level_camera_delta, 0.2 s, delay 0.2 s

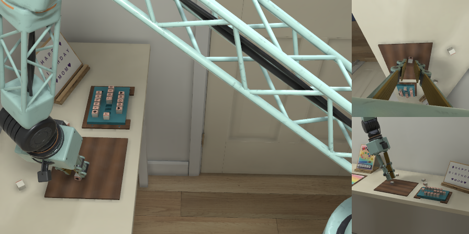R -257 975 800, 9 91 41, -98 0 22, 28. Base. Camera 1035, 1 70 71, 100 -1 0

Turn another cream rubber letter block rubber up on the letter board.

R501512501500500500500 B500500500
